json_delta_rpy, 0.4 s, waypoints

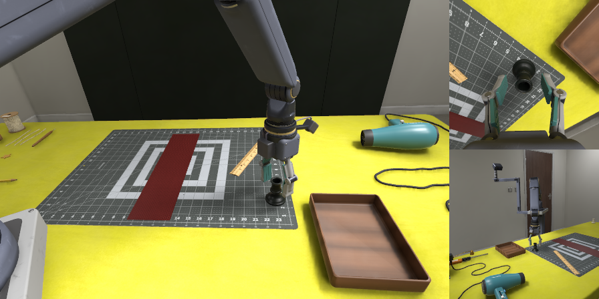R 594 128 815, 0 0 -100, 9 -100 0, 58. Camera 283 -235 1192, 38 77 -51, 88 -48 -6

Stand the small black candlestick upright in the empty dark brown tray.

{"arm": {"position": {"x": -0.1, "y": 0.2, "z": -16.0}, "rotation": {"roll": 0.1, "pitch": -0.4, "yaw": -0.4}, "grip": 0.19}}
